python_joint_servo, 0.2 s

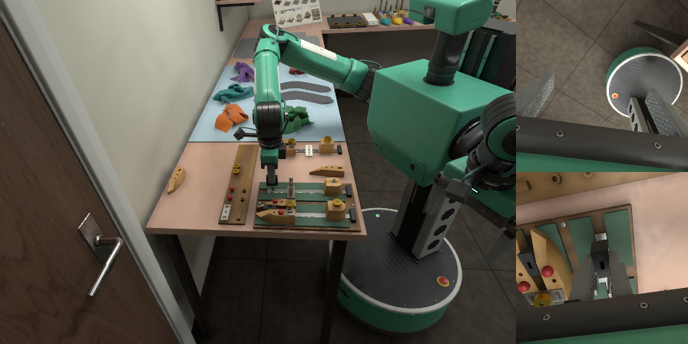R joints 118 23 -113 99 -66 76 96, 562 -61 895, 0 0 -100, -47 -88 0, 17. L joints 149 73 -114 117 120 -112 46, 398 399 1058, 0 0 -100, 0 -100 0, 110. Torso joints 453. Base. Camera 828 599 1492, -25 -74 -63, -93 37 -7
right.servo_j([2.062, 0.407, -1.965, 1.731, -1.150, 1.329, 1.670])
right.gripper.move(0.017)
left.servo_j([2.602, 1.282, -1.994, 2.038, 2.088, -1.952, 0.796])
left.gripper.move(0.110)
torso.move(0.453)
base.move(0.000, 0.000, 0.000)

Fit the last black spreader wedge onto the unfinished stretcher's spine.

right.servo_j([2.056, 0.404, -1.971, 1.736, -1.156, 1.320, 1.686])
right.gripper.move(0.000)
